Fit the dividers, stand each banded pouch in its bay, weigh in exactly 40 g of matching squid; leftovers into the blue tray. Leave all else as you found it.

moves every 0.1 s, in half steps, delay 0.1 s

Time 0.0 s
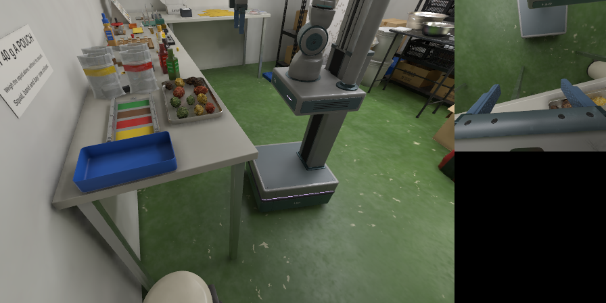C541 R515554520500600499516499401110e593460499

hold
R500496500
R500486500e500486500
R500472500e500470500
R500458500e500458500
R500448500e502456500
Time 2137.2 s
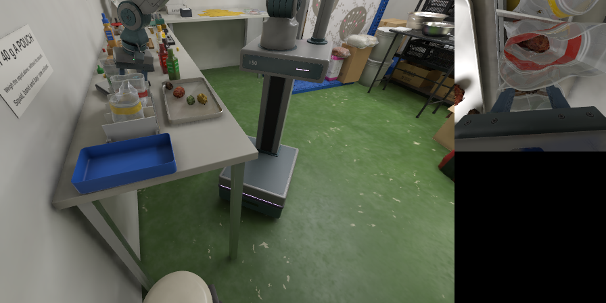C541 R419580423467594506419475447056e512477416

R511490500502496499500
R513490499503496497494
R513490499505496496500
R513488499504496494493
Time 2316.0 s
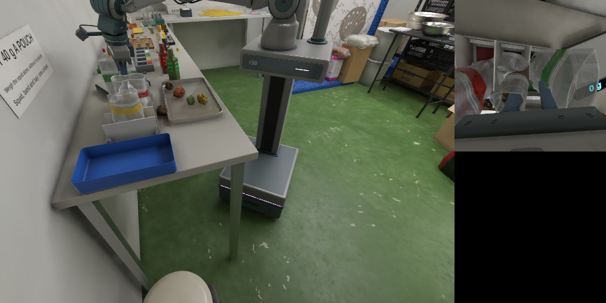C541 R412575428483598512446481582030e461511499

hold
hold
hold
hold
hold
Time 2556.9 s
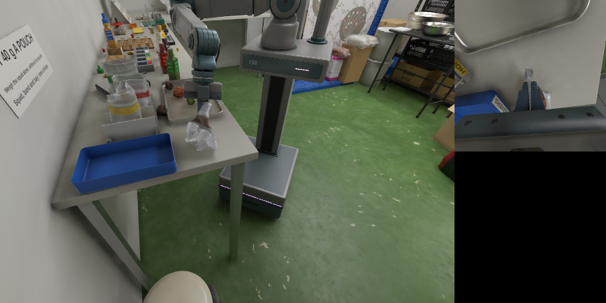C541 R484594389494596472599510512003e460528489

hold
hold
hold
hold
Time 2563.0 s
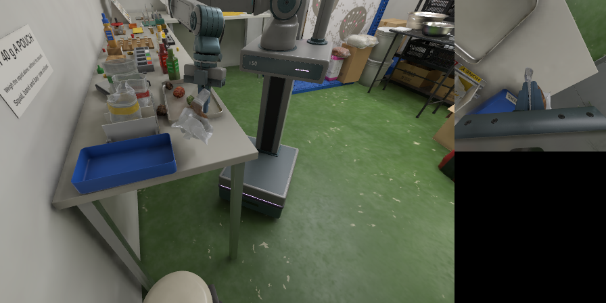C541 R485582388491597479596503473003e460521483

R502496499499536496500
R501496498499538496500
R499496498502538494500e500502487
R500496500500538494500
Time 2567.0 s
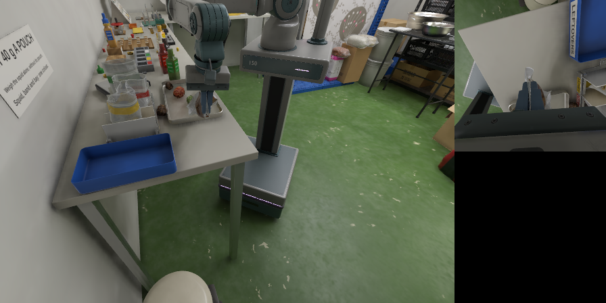C541 R488580384489599511403491479003e464521461

hold
hold
hold
hold
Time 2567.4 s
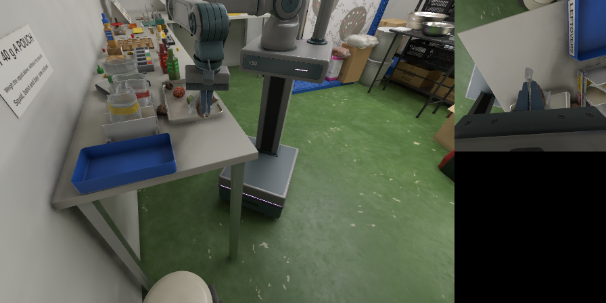C541 R487580384489599511402491480003e464521461

hold
R500500500500502500500
hold
hold
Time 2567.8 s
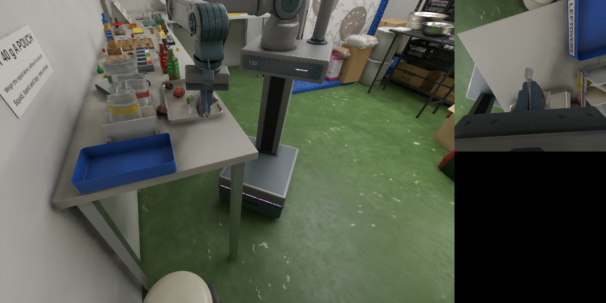C541 R487580384489599511402491481003e464521461

hold
hold
hold
hold
hold
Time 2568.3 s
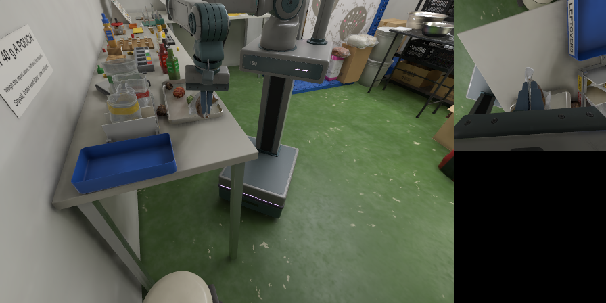C541 R487580384489599511402491481002e464521461

hold
hold
hold
hold
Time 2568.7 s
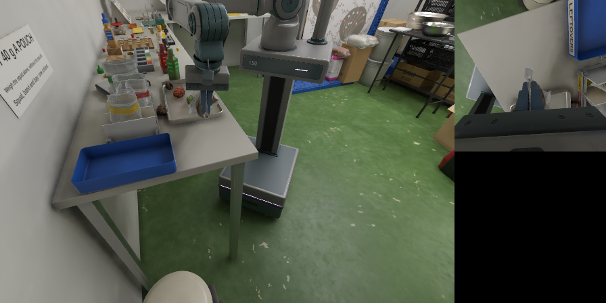C541 R487580384489599511402491481003e464521461

hold
hold
hold
hold
hold
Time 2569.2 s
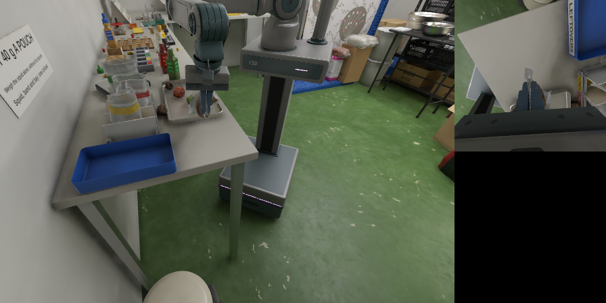C541 R487580384489599511402491481003e464521461

hold
hold
hold
hold
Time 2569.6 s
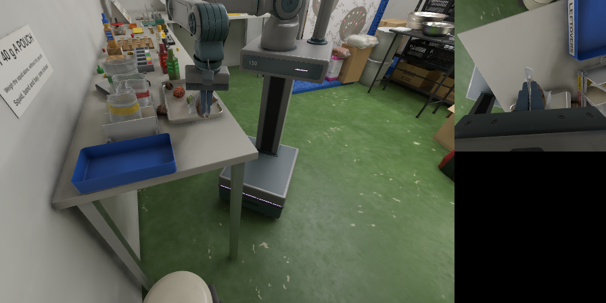C541 R487580384489599511402491481003e464521461

hold
hold
hold
hold
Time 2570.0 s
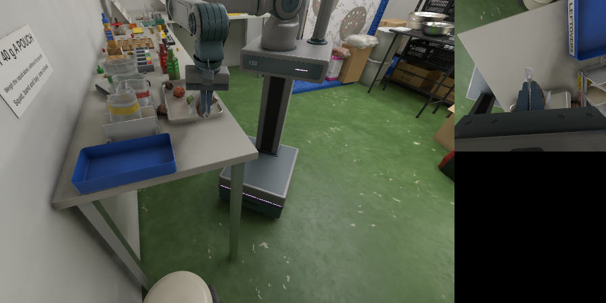C541 R487580384489599511402491481002e464521461

hold
hold
hold
hold
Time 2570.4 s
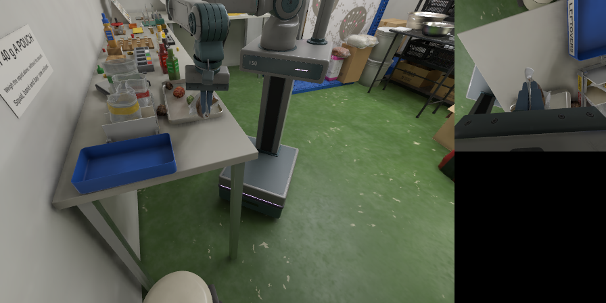C541 R487580384489599511402491481003e464521461

hold
hold
hold
hold
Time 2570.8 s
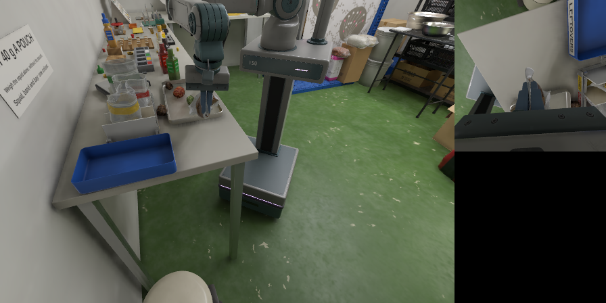C541 R487580384489599511402491481003e464521461

hold
hold
hold
hold
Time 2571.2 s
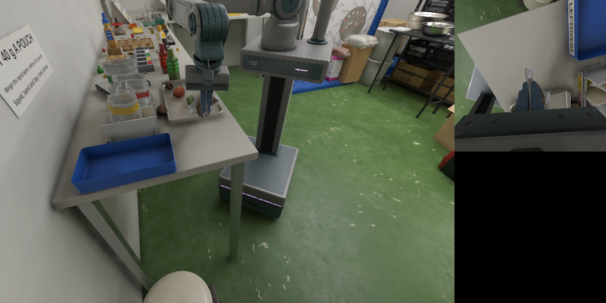C541 R487580384489599511402491481003e464521461

hold
hold
hold
hold
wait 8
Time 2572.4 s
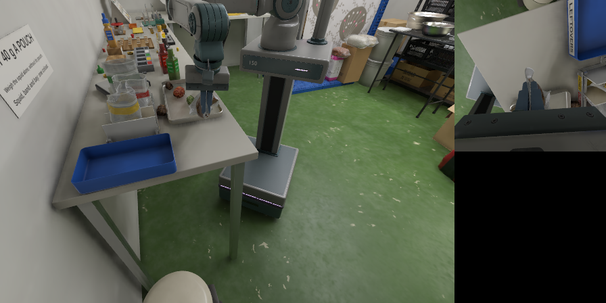C541 R487580384489599511402491481003e464521461

hold
hold
hold
hold
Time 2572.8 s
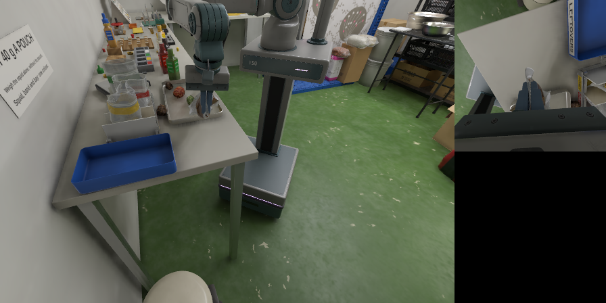C541 R487580384489599511402491481003e464521461

hold
hold
hold
hold
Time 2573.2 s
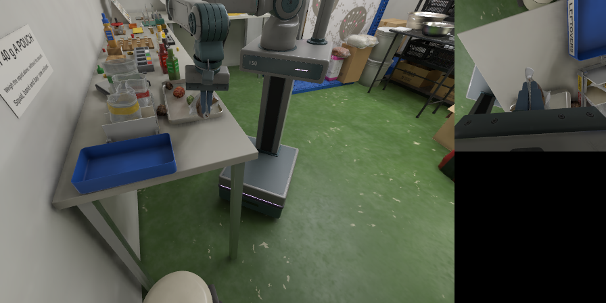C541 R487580384489599511402491481003e464521461

hold
hold
hold
hold
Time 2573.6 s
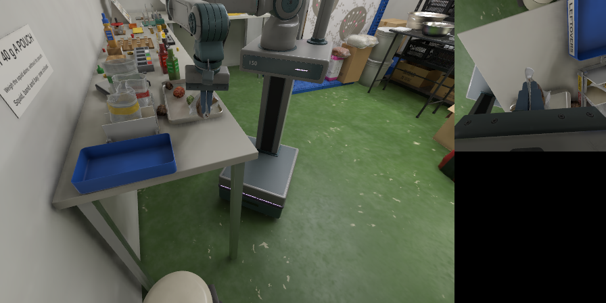C541 R487580384489599511402491481003e464521461

hold
hold
hold
hold
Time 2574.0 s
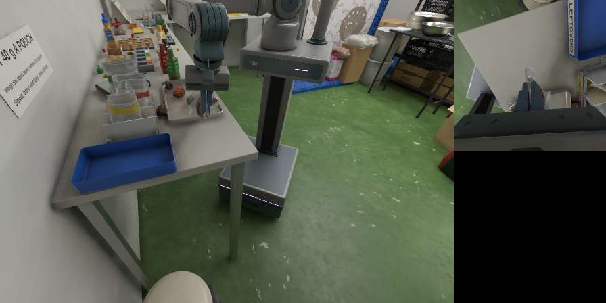C541 R487580384489599511402491481003e464521461

hold
hold
hold
hold
hold
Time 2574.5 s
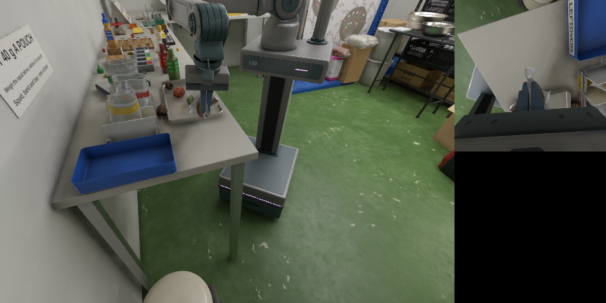C541 R487580384489599511402491481003e464521461

hold
hold
hold
hold
hold
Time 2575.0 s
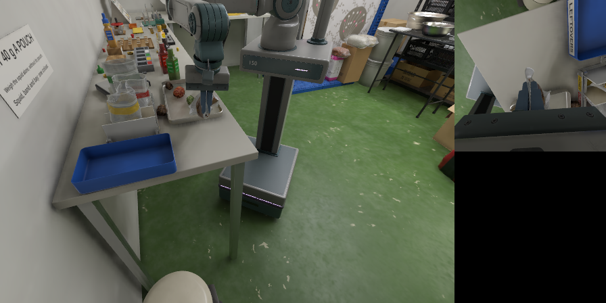C541 R487580384489599511402491481003e464521461

hold
hold
hold
hold
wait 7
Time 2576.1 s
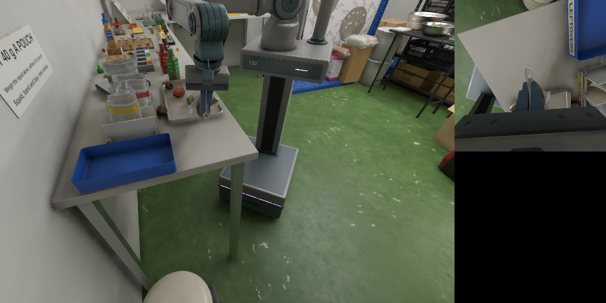C541 R487580384489599511402491481003e464521461

hold
R501502498499498502500
R504516487496496507500
R507532475492494512500
R509550469490494514500
R509558471490494512500
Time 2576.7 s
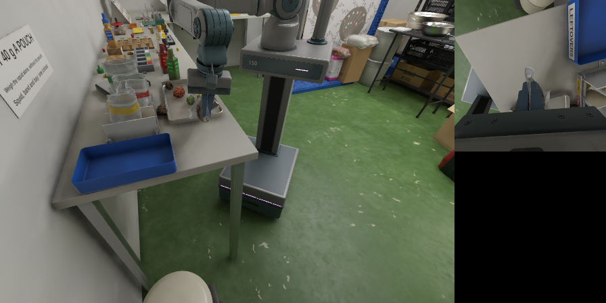C541 R488583382485598508403486479003e465521459

R506558481493496508500
R505548491497498503540e505528489
R501528498500500500540e503524497
R500510500500500500536e499508502
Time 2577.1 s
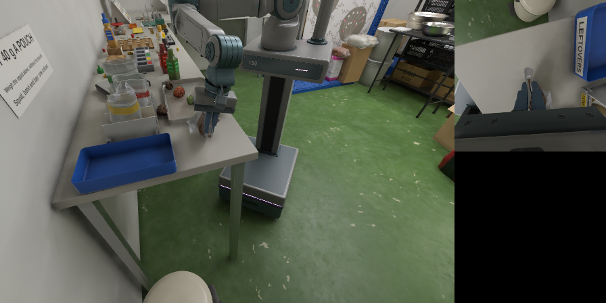C541 R489594377479598503405480477020e466526455

R500500500
hold
hold
R499500504
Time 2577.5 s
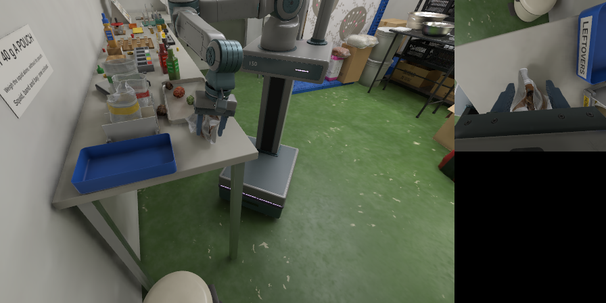C541 R489595377478598503405480477056e466527455

R495506517493500494500
R491510531487500488500
R489512538483500487500
R490510533485500487500
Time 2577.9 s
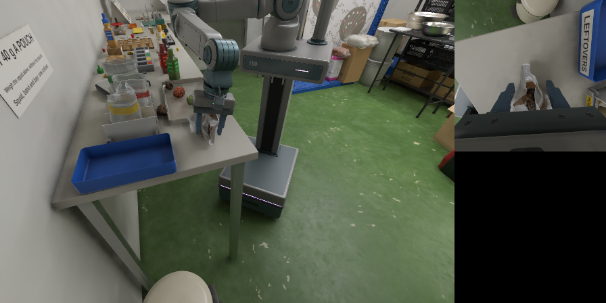C541 R489596380482598499404483478056e464528461

R494506519
R498502508497500497500e499516518
Re501512502
hold
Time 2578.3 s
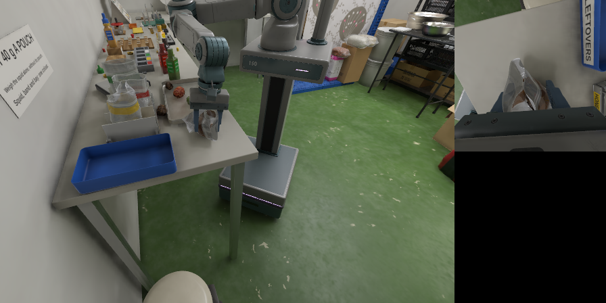C541 R487598385488599492403487479056e462532471

hold
hold
hold
hold
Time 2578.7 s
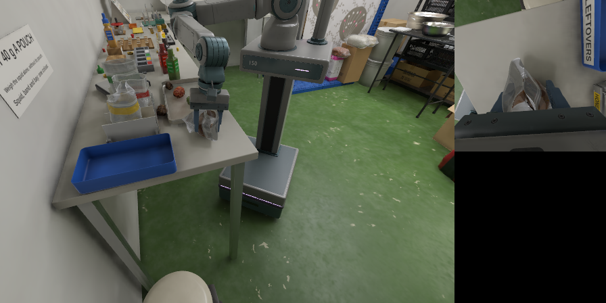C541 R487598385488599492403487479056e462532471

hold
hold
hold
hold
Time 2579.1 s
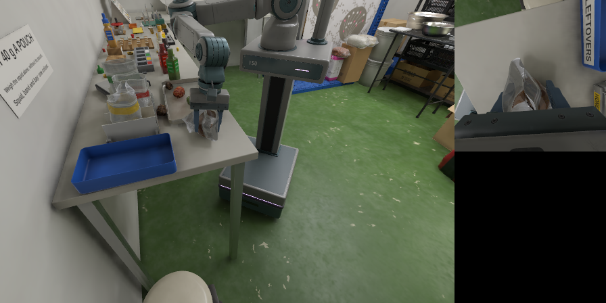C541 R487598385488599492403487479056e462532471

hold
hold
hold
hold
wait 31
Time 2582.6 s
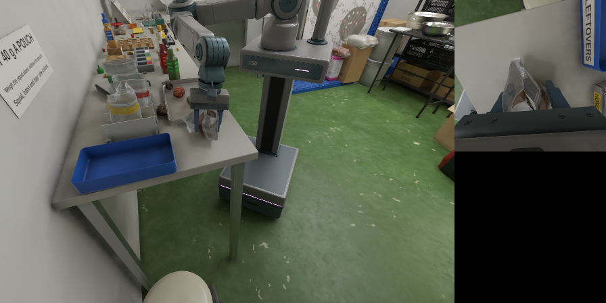C541 R487598385488599492403487479056e462532471

hold
hold
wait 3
R500500500500500500532
hold
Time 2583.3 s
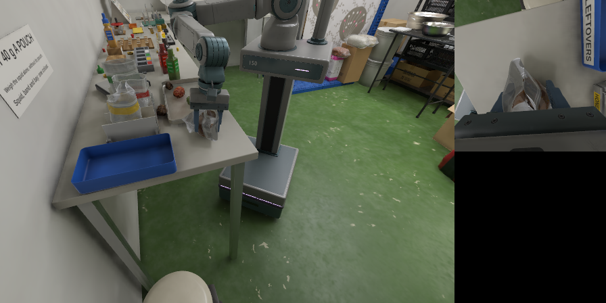C541 R487598385488599492403487479056e462532471

hold
hold
R498502506498496499500
R492506521496490499500
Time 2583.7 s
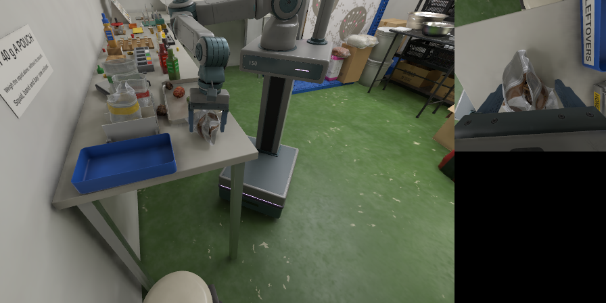C541 R487598385488599492403487479088e462532471

R490508526494488498500
R493504517496492499500
R499502504
hold
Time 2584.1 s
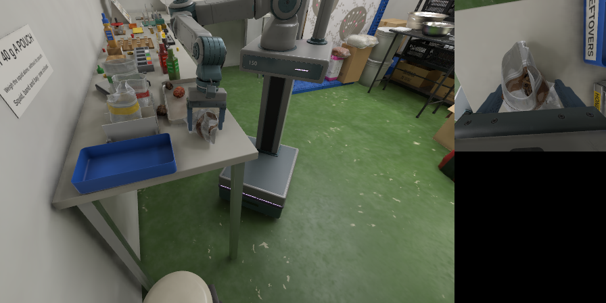C541 R486599389490599489404487473088e461533478

hold
hold
hold
hold
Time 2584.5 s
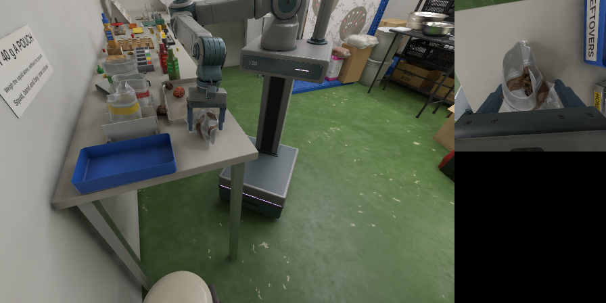C541 R486599389490599489404487473088e461533477

hold
R500500500500500500497
R502502492
R506502485
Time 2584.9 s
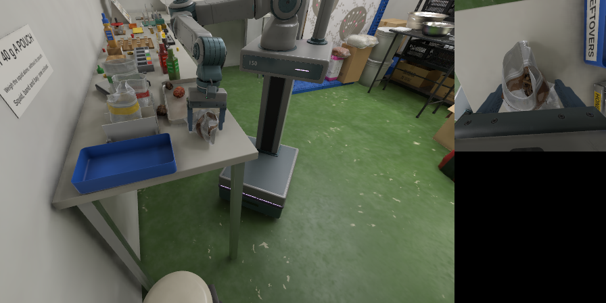C541 R486599388490599489404487473085e461533477

R506502485500500500497
hold
R500500500500500500497
hold
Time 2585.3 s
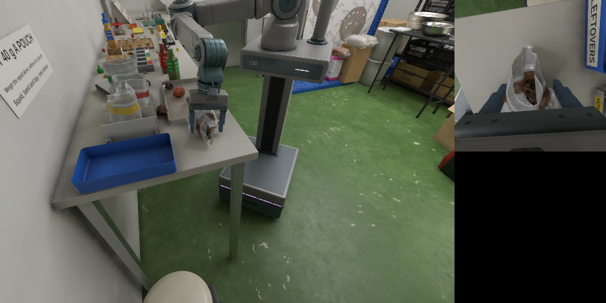C541 R487599386490599489404487473079e462533475

R500500500500500500497
hold
R500500500500500500497
R500500500
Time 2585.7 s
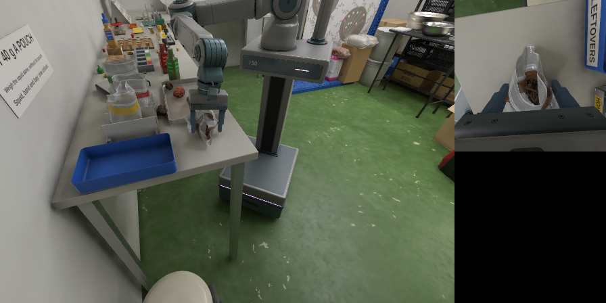C541 R487599386490599489404487473076e462533475

R500500500500500500497
hold
R500500500500500500497
hold
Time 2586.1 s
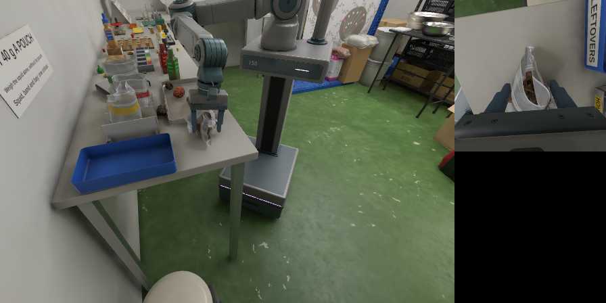C541 R487599386490599489404487473068e462533475

R500500500500500500497
hold
R500500500500500500497
hold
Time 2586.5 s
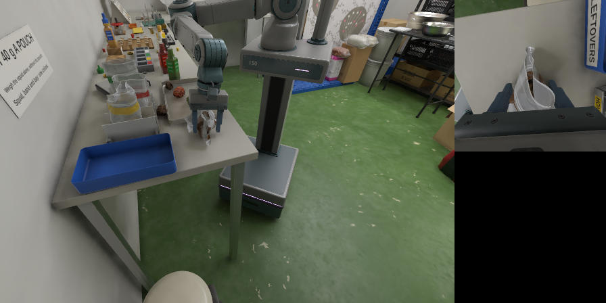C541 R487599386490599489404487473062e462533475

R500500500500500500497
hold
R500500500500500500497
hold
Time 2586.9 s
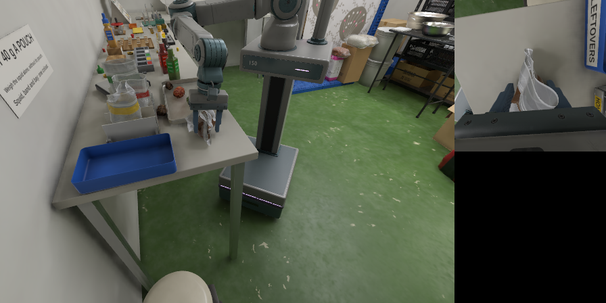C541 R487599386490599489405487473056e462533475

R500500500500500500497
hold
R500500500500500500497
hold
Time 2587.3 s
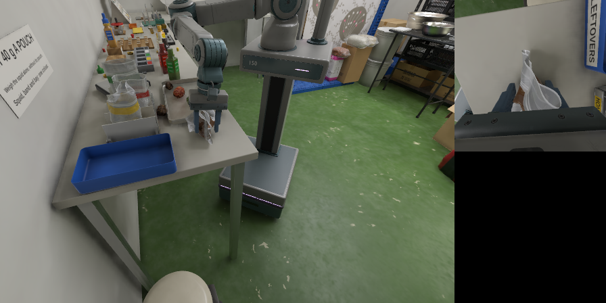C541 R487599386490599489405487473051e462533475

R500500500500500500497
hold
R499500502500500500497
hold
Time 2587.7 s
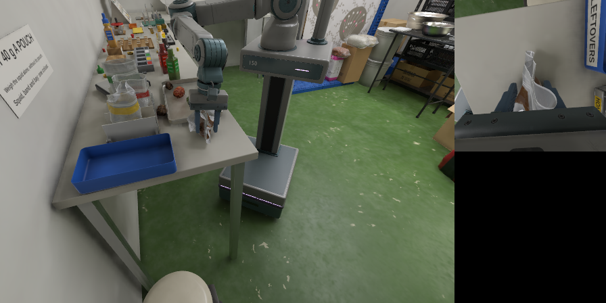C541 R487599386490599489405487473045e462533475

R500500500500500500497
hold
R500500500500500500497
hold
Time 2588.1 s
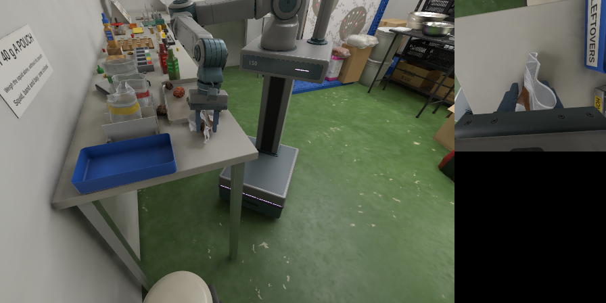C541 R487599386490599489405487473040e462533475

R500500500500500500497
hold
R500500500500500500497
hold
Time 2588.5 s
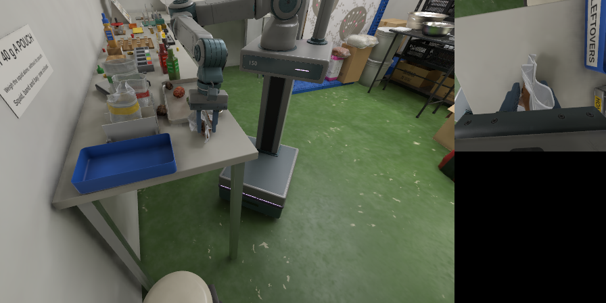C541 R487599386490599489405487473037e462533475

R500500500500500500497
R500500500
R500500500500500500497
hold
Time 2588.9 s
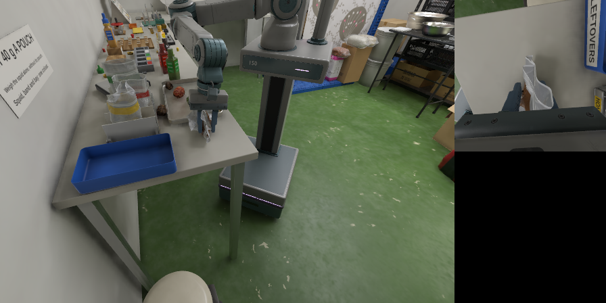C541 R487599386490599489405487473032e462533475

R500500500500500500497
hold
R500500500500500500497
hold
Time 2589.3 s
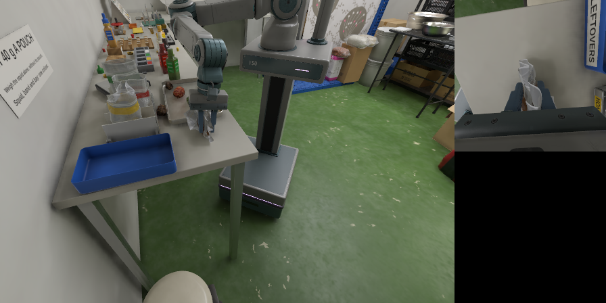C541 R487599386490599489405487473023e462533475

R500500500500500500497
hold
R502500501500500500497
hold
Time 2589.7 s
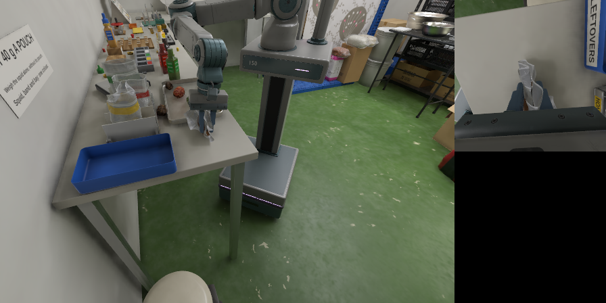C541 R487599386490599489405487473019e462533475

R499500502502500501497
hold
R500500500500500500497
hold
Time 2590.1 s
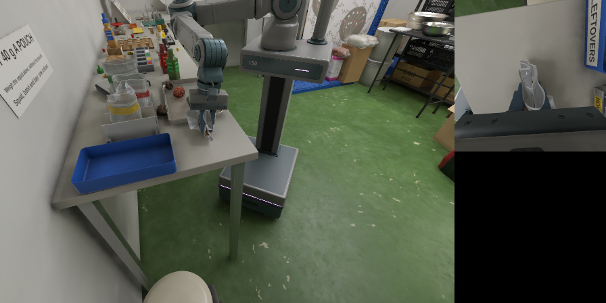C541 R487599386490599489405487473015e462533475

R500500500500500500497
hold
R500500500500500500497
hold
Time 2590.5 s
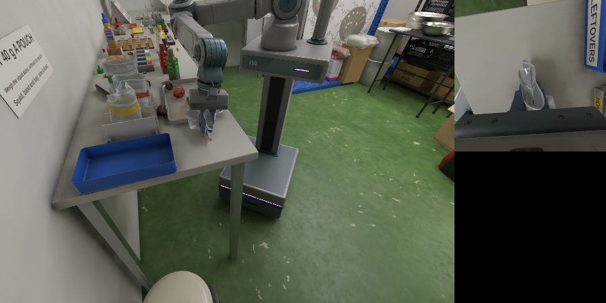C541 R487599386490599489405487473013e462533475

R500500500500500500497
hold
hold
R500502500
